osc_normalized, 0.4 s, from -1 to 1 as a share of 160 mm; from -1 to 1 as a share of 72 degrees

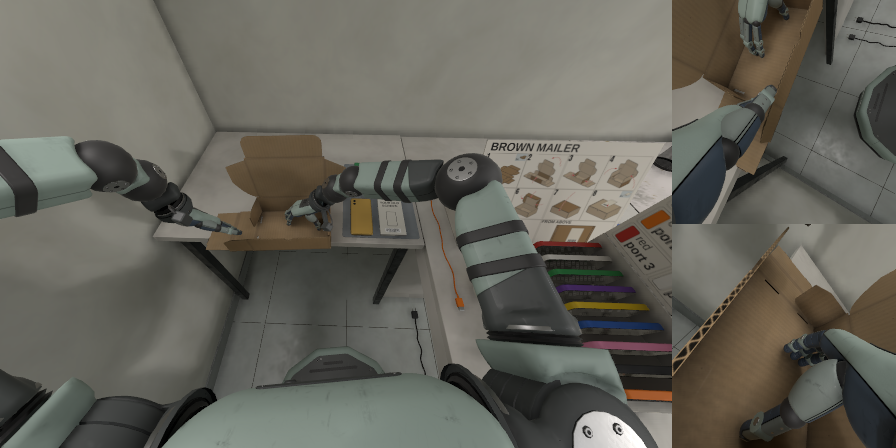R 539 62 763, 2 2 -100, 30 95 3, 81, tips 12 -9 103, 18 89 104, 3 91 105, -10 90 102. L 397 264 879, -54 10 -83, -73 44 53, 25, tips 47 -87 62, 22 -121 81, 4 -129 85, -15 -122 82. Base. Head -5 54. Camera 122 -6 1339, 58 -5 -81, -8 -100 0

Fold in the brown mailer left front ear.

[0.000, 0.000, 0.000, 0.000, 0.000, 0.000, -1.00, 0.001, -0.009, -0.004, 0.000, 0.000, 0.000, 0.000, 0.000, 0.000, 0.000, 0.000, 0.000, -0.222, 0.158, -0.009, 0.047, -0.001, -0.027, 0.38, 0.006, 0.000, 0.000, 0.000, 0.000, 0.000, 0.000, 0.000, 0.000, 0.000, 0.000, 0.000, 0.000, 0.000, 0.000, 0.000, 0.000]
